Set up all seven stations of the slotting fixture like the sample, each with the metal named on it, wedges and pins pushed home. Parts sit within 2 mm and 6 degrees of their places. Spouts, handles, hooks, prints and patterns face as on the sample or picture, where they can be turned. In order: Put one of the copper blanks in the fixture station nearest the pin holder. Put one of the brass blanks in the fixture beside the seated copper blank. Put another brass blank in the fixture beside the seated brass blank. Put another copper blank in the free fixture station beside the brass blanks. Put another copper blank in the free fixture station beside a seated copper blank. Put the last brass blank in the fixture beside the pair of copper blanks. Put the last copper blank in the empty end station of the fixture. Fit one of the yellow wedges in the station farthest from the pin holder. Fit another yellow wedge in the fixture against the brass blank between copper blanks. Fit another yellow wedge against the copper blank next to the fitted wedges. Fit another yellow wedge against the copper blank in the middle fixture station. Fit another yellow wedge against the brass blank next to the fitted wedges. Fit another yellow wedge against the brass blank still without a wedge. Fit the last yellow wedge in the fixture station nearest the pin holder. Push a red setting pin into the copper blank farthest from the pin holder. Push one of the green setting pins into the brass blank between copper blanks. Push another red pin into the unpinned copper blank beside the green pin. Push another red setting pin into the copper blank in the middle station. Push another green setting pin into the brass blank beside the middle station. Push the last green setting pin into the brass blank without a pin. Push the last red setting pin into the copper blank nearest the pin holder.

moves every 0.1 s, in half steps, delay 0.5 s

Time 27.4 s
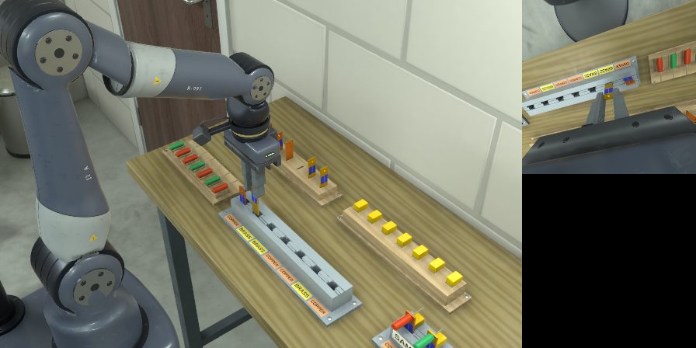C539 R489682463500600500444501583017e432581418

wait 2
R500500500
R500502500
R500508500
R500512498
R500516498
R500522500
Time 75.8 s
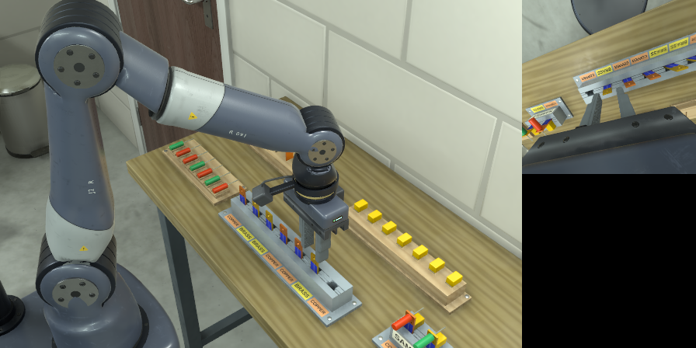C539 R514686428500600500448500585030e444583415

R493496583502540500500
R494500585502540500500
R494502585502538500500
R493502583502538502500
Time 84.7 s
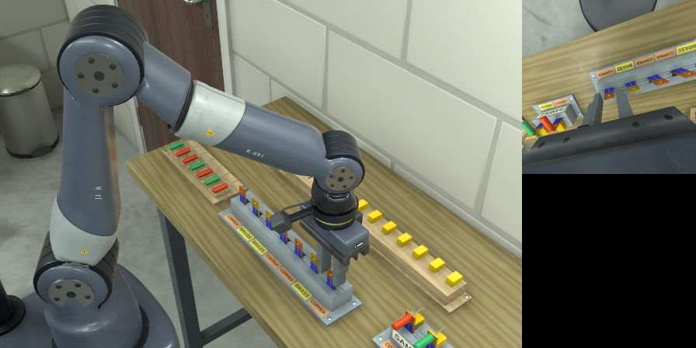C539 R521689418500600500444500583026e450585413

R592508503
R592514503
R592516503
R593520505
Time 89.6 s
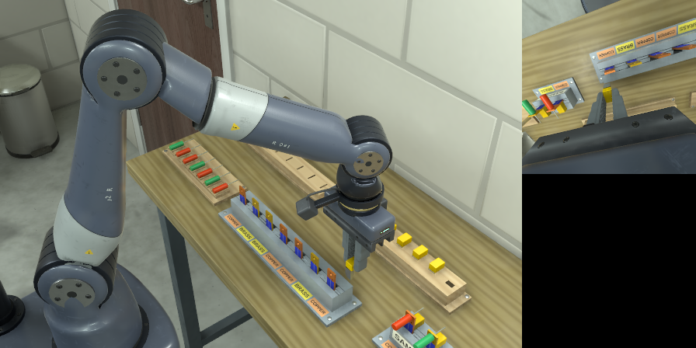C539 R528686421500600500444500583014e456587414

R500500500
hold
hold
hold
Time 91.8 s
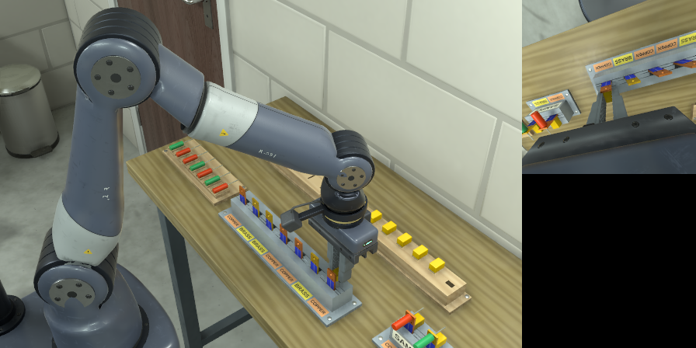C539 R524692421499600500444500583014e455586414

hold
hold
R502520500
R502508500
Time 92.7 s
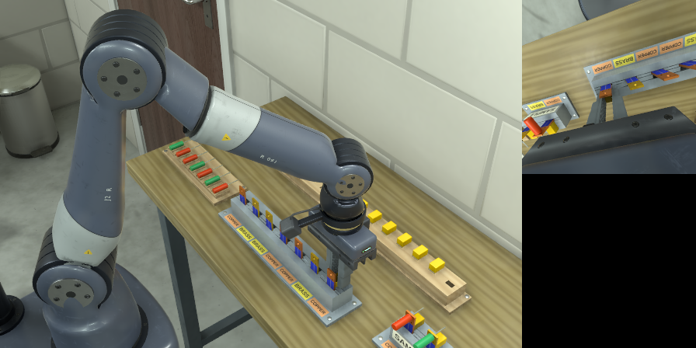C539 R524695421500600500444500583014e457587414

hold
hold
hold
R498498500
R498488500
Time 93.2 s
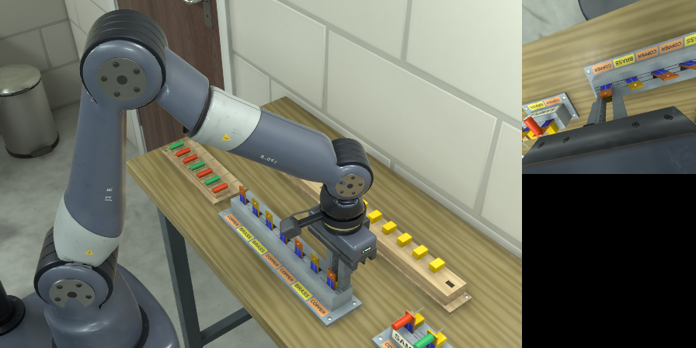C539 R524695421500600500444500583014e456587414

R500480500
R511478502
R525482503
R549488509
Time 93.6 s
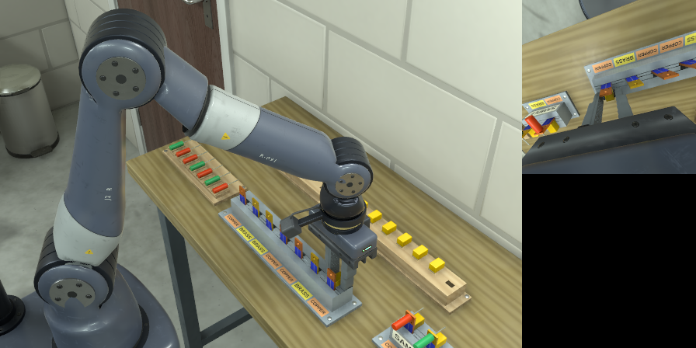C539 R524694421500600500444500583025e456587414

R572494513
R587498516
R592502515
R595506517
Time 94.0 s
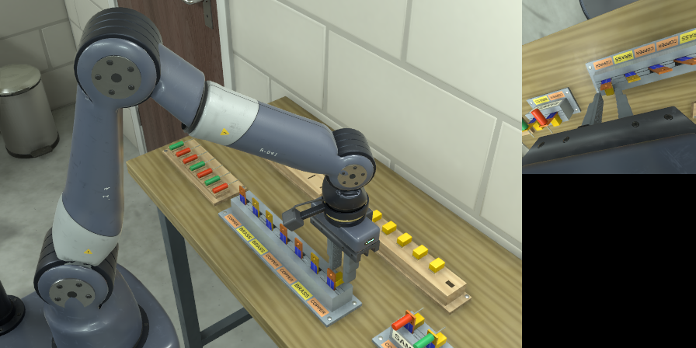C539 R526691421500600500444500583025e455586414

R595508517500498500500
R582510515
R565514512
R547514509
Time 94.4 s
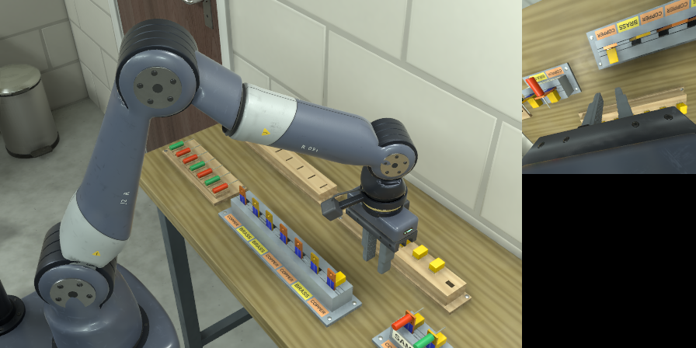C539 R539689424500600500444500583025e465591416

R527516505
R511516502
R502516500
R498512498
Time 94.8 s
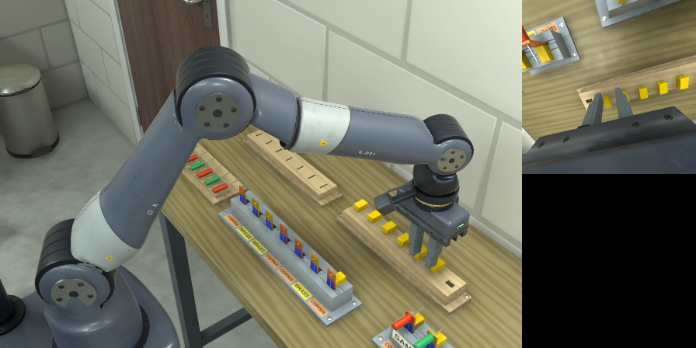C539 R561691428499600500443500582025e481602418

R498510498
R498506500
hold
hold
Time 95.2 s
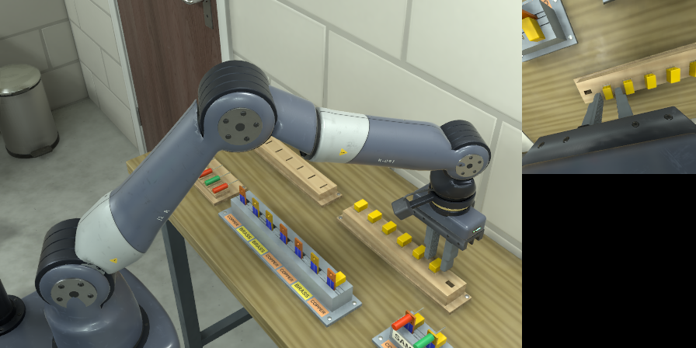C539 R566695429500600500443500582025e488608419

hold
R498498498500500500475
hold
hold
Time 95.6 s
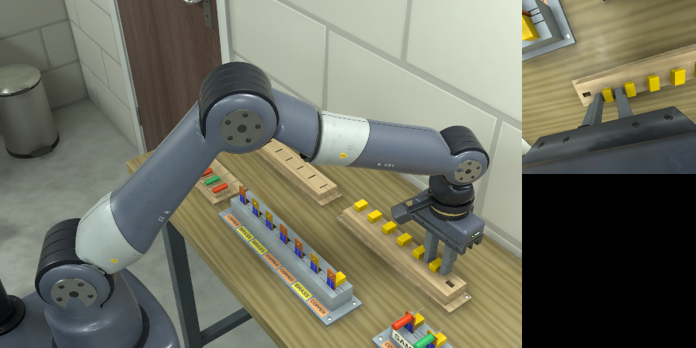C539 R566697429500600500443500582025e488609419

hold
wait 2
R500492500
R500478500
R498466498
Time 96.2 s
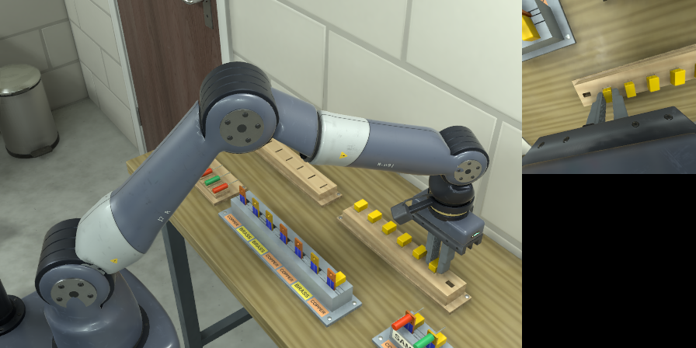C539 R566697429500600500443500582014e488609419

R498462498
R492464500
R478470500
R456476502
R429482501
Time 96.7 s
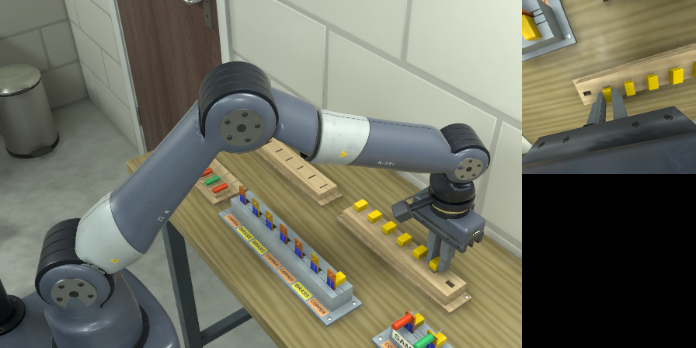C539 R567695429500600500443500582014e488608419

R407488501
R393492502
R389494503
R387496503
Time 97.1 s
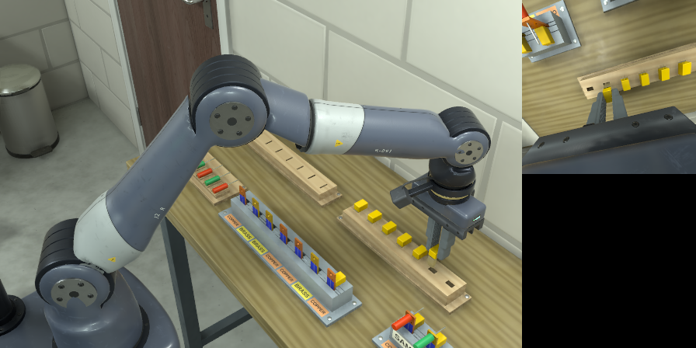C539 R565688429500600500443500582014e485605419

R397500503
R411502503500502502500
R433504501
R455506500
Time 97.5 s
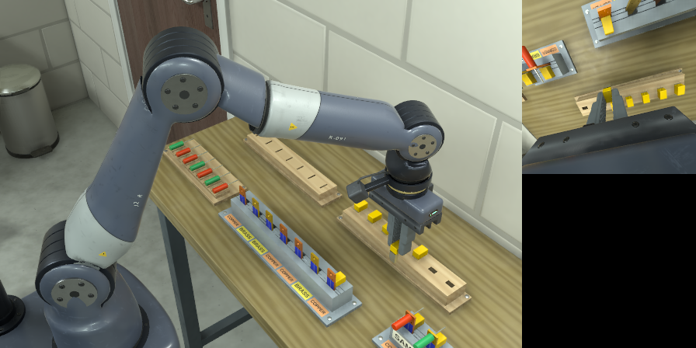C539 R546686429501600500443501582014e470594418

R476508501
R492508500
R498508500
hold
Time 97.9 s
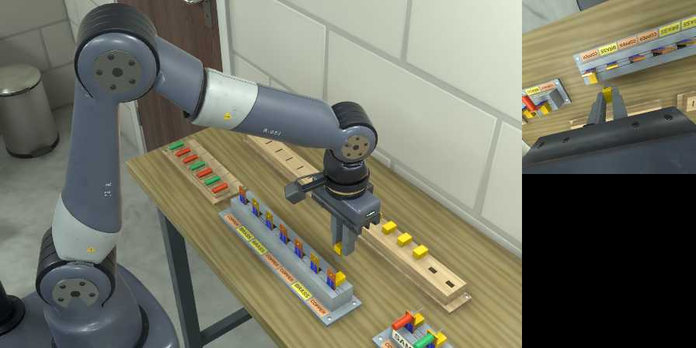C539 R524686430500600500444500583014e452585417

hold
hold
R500502498
R497504496
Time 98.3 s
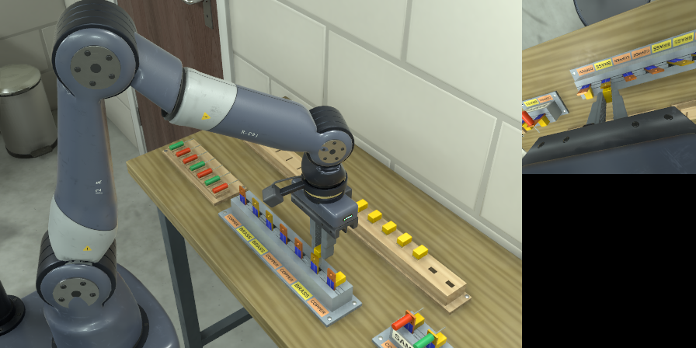C539 R518687430500600500444500583014e448584416

R498508498
R500510500
R500516500
R500520500
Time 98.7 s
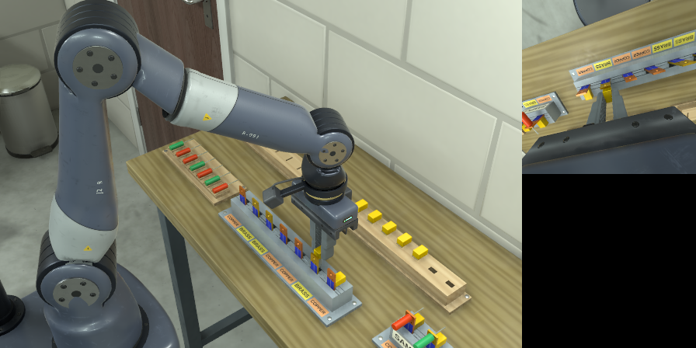C539 R518688430500600500444500583014e448584416

R500522500
R500522500
R500522498
R500522500
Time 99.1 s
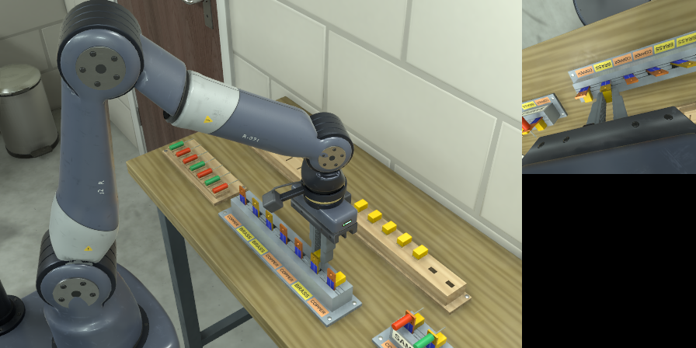C539 R517690430500600500444500583014e449584416

R500524500
R500528500
hold
hold
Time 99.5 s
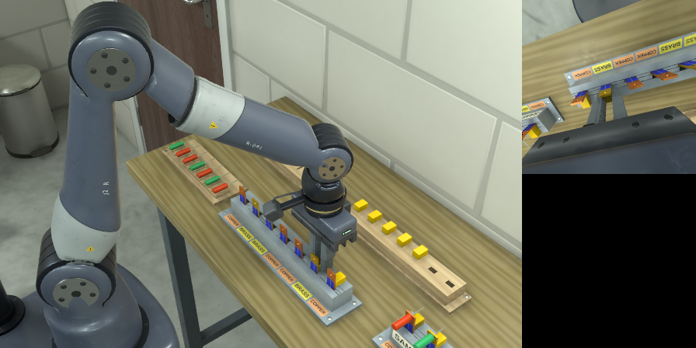C539 R518695430500600500444500583014e452585417

R500518500
R500508500
R500502500
R500496500
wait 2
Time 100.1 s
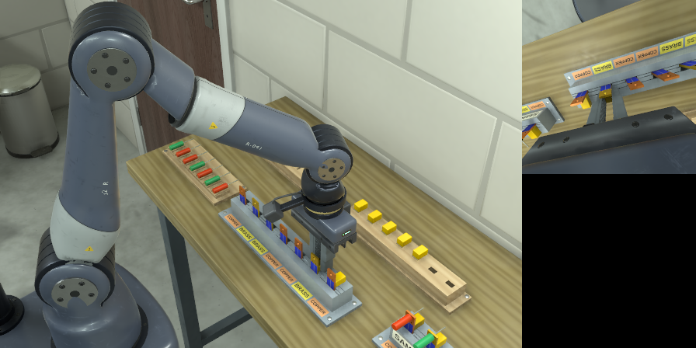C539 R518695430500600500444500583014e453585417

R500496500500500500511
hold
hold
hold
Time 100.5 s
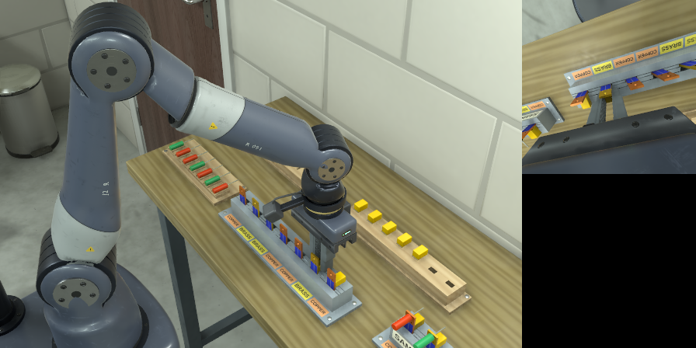C539 R518695430500600500444500583014e452586417

R500498500
R500490500
R500480500
R510478500
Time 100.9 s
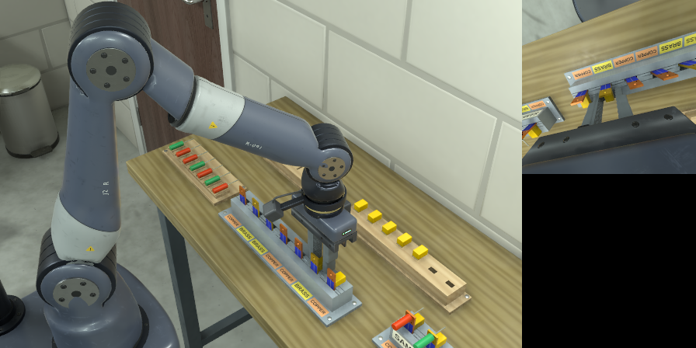C539 R518695430500600500444500583025e452585417

R525482503
R550488507
R571494511
R588500512
R596502514
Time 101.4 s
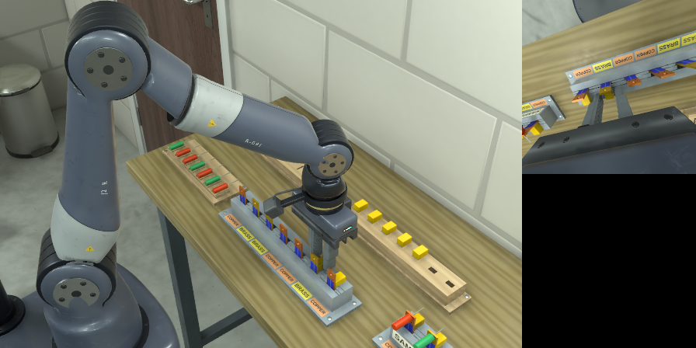C539 R518692430500600500444500583025e451585417

R596506514
R594508515
R584512513
R571514509
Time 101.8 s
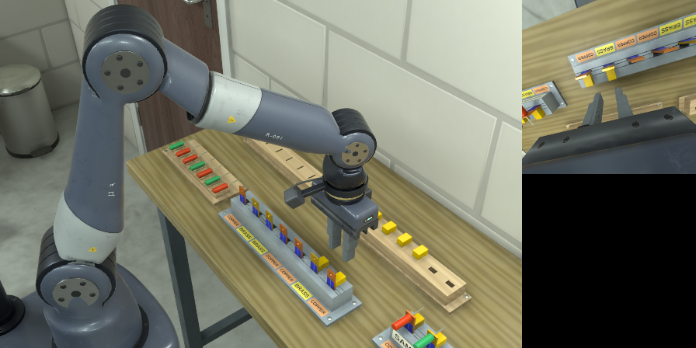C539 R528689432500600500444500583025e457587418

R548514505
R527516503
R511516502
R502514502
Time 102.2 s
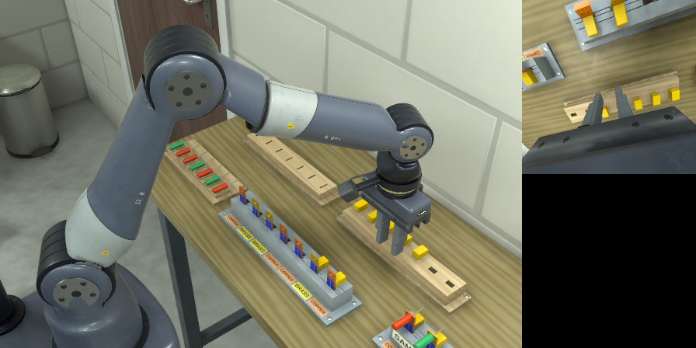C539 R549690435499600500444500583025e474597421

R498514500
R498512498
R500506498
hold
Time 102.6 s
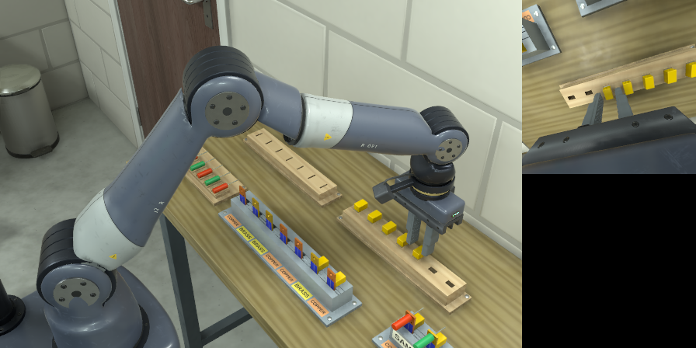C539 R560694437499600500444500583025e484605422

hold
hold
hold
hold
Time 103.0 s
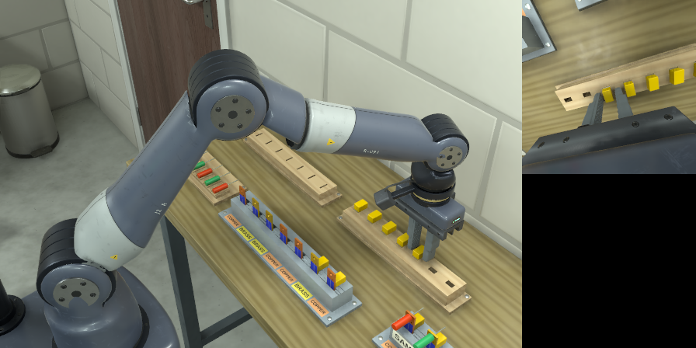C539 R561697437500600500444500583025e485606422

R496498501
hold
hold
hold
R498498498500500500475
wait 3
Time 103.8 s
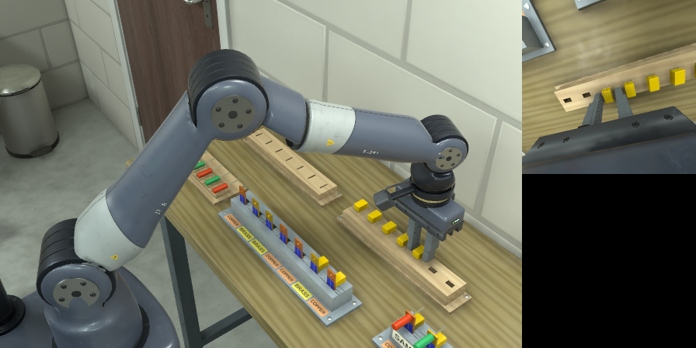C539 R561697437500600500444500583025e485606422

R500492500
R500478500
R498468498
R498462498
R492464500
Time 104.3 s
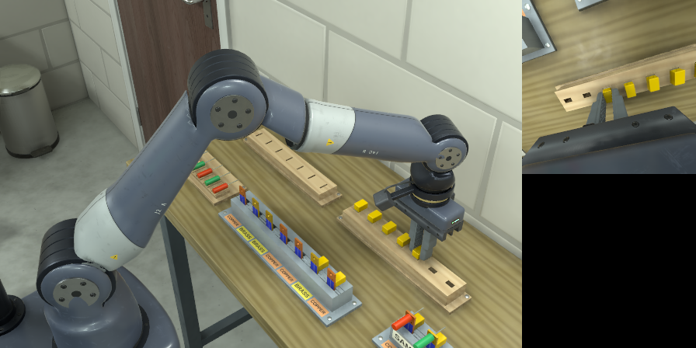C539 R561697437500600500444500583014e485606422

R480470500
R456478502
R427482504
R403486504
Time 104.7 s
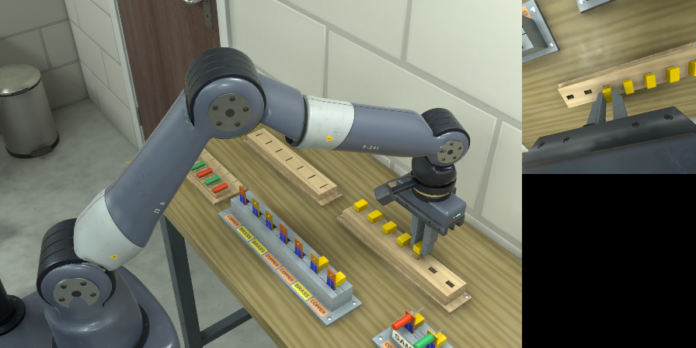C539 R561694437500600500444500583014e484605422

R391490504
R387494505
R385498506
R395500504
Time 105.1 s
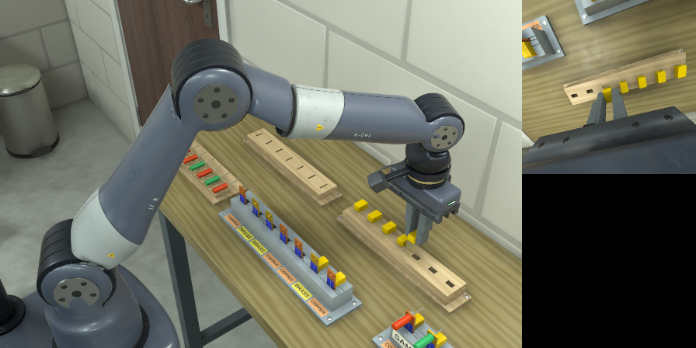C539 R558688437500600500444500583014e478600422

R411502505
R433504502
R456506502
R476508501
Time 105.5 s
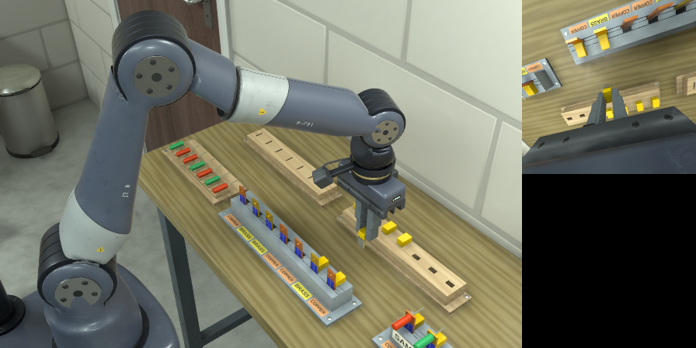C539 R537686438500600500444500583014e460589420

R492508500
R500506500
R500504500
hold
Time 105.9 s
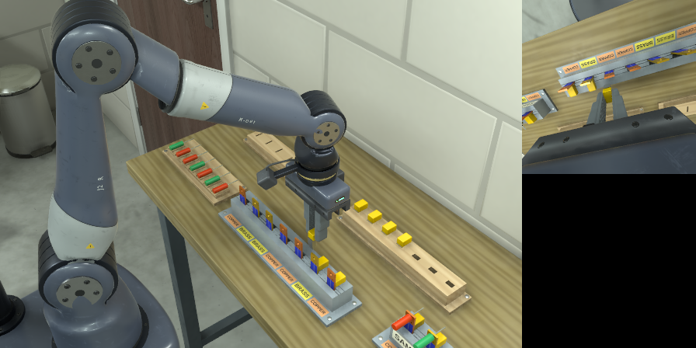C539 R514686439500600500444500583014e446584418

hold
hold
hold
hold
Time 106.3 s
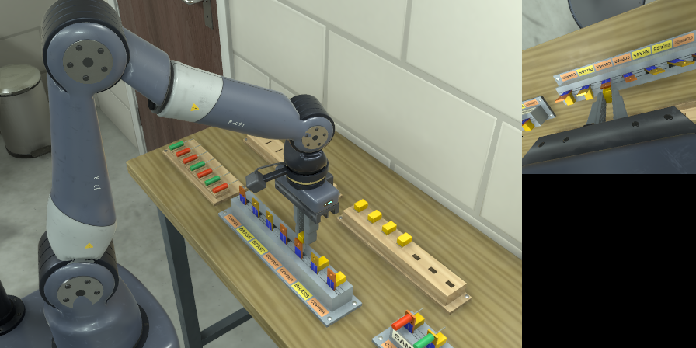C539 R511688439500600500444500583014e444583418

R502500498
hold
hold
R500500500
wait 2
R498502498
R498504498
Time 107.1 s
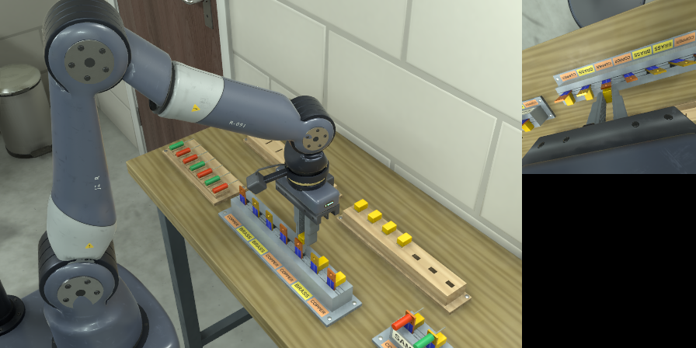C539 R511688439500600500444500583014e444583418

R498506498
R498510498
R500518498
R502522500
R502522500
R500522500
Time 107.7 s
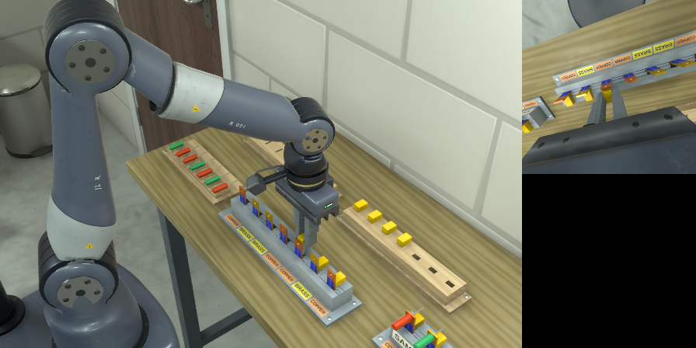C539 R511689439500600500444500583014e445583418

R500522500
R500520500
R500524500
R500528500
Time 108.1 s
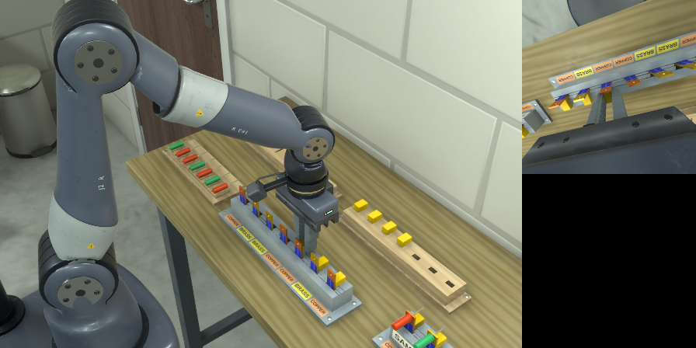C539 R511693439500600500444500583014e447584419

R500530500
hold
hold
R500518500
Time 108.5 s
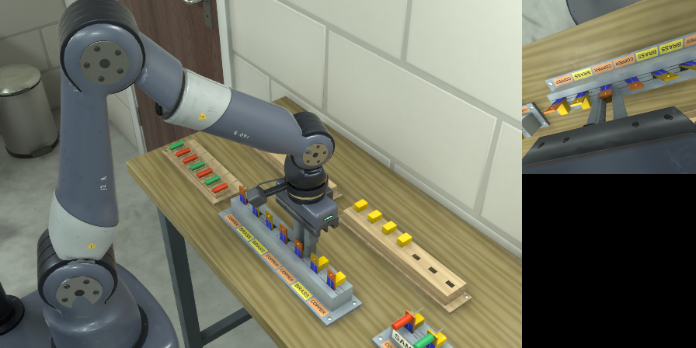C539 R511695439499600500444500583014e449584419

R500508500
R500502500
R500496500
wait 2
R502496500500500498511
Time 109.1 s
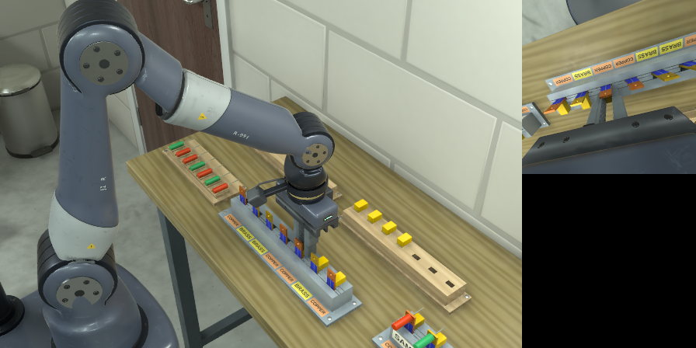C539 R511695439500600500444500583014e449584419

hold
hold
hold
R498498498
R498488498
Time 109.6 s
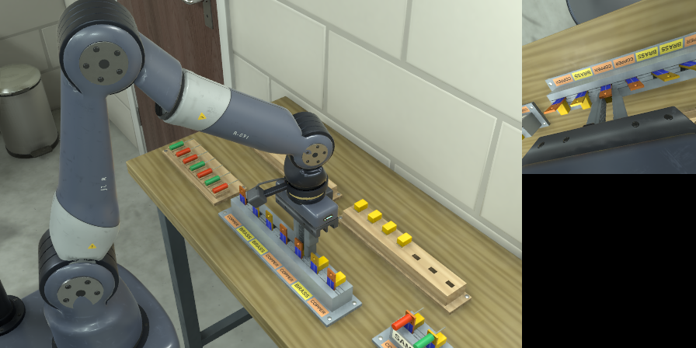C539 R511695439500600500444500583014e448584419

R500478500
R513476502
R527482503
R552488504
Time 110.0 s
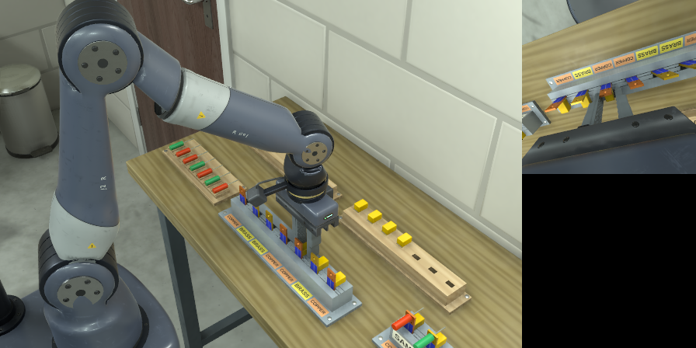C539 R512694439501600500444500583025e448584419

R573494509
R590498511
R596502512
R600506512
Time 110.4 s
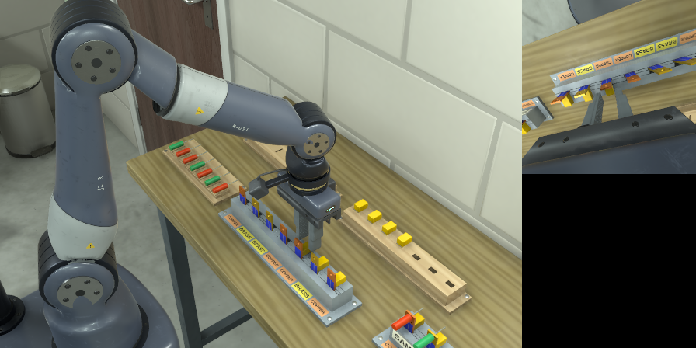C539 R512691439501600500444500583025e446584419

R600510510
R587512510
R571512509
R548514505
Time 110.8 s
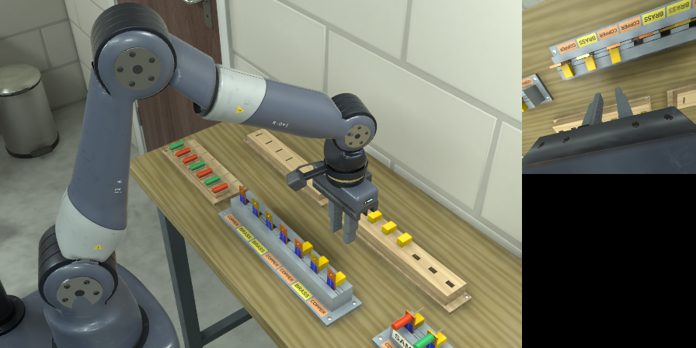C539 R527689441500600500444500583025e457588421

R527516501
R513516502
R502518502
R498514500
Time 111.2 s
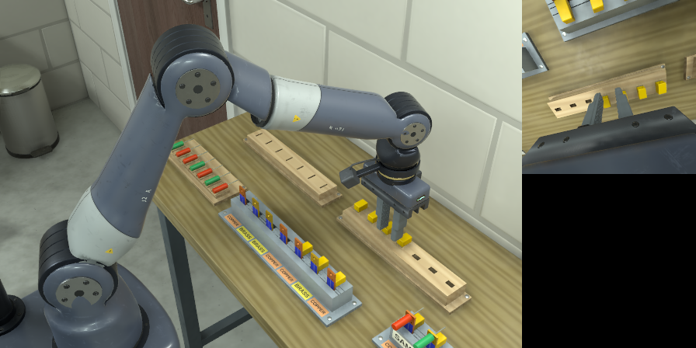C539 R550691444500600500444500583025e474597424

R498512498
R498508498
hold
hold
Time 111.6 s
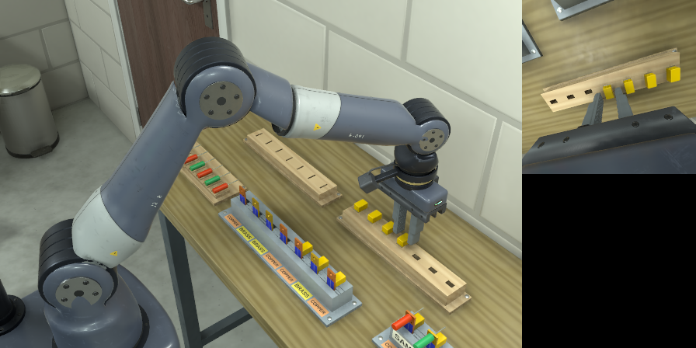C539 R556695445500600500444500583025e481602425

hold
hold
R498498500500500500475
hold
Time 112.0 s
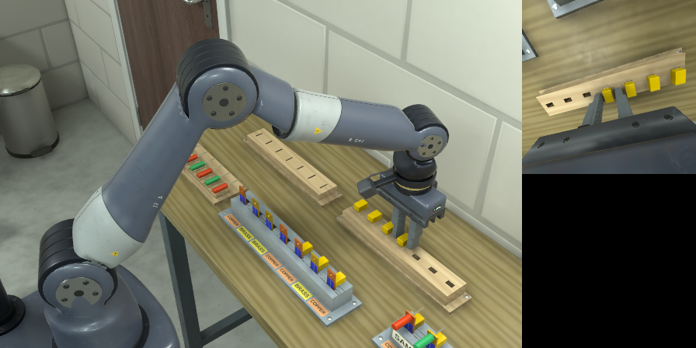C539 R556697445500600500444500583025e481603426

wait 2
R500498498
R500486498
R498472498
R498464498
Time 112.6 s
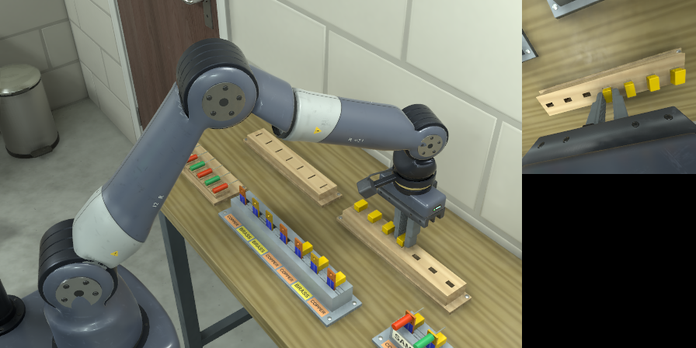C539 R556697445500600500444500583015e481603426

R496462501
R488466500
R476472501
R452480503
R430486505
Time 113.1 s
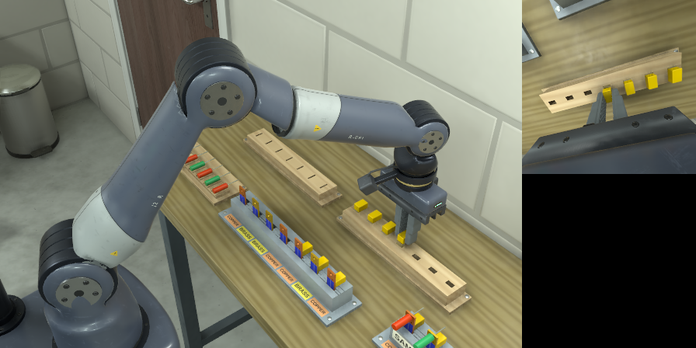C539 R556695445500600500444500583014e481602425

R418488505
R409492505
R407496505
R409498505
